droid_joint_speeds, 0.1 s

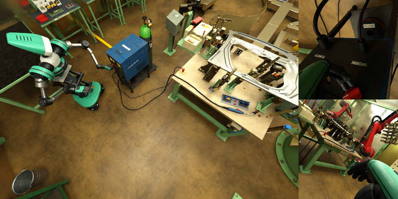R joints 2 51 9 135 36 -50 23, 523 -260 899, 48 10 -87, 85 18 49, 86, tips 15 -4 124, 21 97 125, 4 97 125, -12 98 121, -28 98 106. L joints 65 49 -96 95 3 -74 -9, 536 345 646, 38 90 -21, -55 40 73, 22, tips 15 -29 124, 24 -66 125, 7 -66 125, -10 -40 65, -22 -40 58. Torso joints 173. Base. Camera 1338 -775 1976, -9 40 -91, 99 12 -4

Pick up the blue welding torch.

[0.00, 0.00, 0.00, 0.00, 0.00, 0.00, 0.00, 0.10, 0.000, 0.000, 0.000, 0.000, 0.000, 0.000, 0.000, 0.000, 0.000, 0.000, 0.000, 0.000, 0.000, 0.000, 0.000, -0.03, 0.01, 0.00, 0.14, -0.06, -0.11, 0.08, 0.77, 0.000, 0.000, 0.000, 0.000, 0.000, 0.000, 0.000, 0.000, 0.000, 0.000, 0.000, 0.000, 0.000, 0.000, 0.000, 0.000, 0.000, 0.000, 0.00]
